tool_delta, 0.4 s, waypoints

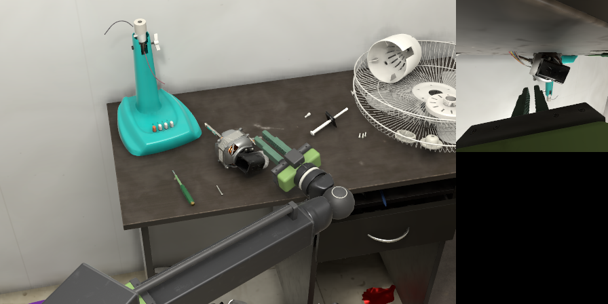R 69 1222 1346, -62 -3 79, -77 23 -59, 14. Camera 1314, -1 68 73, 100 1 0

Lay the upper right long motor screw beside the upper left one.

R517508505501509570500
